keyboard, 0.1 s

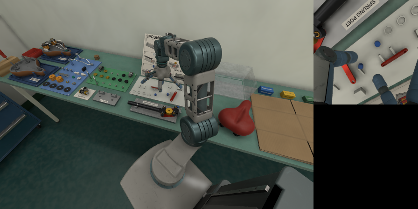R 29 575 593, 0 100 -1, 18 1 98, 47, tips 0 -33 157, 124 0 138, 0 33 157, -124 0 139. Camera 1464, 0 79 61, 100 0 0

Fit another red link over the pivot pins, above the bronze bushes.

> a6 f1 w18 e2 x1
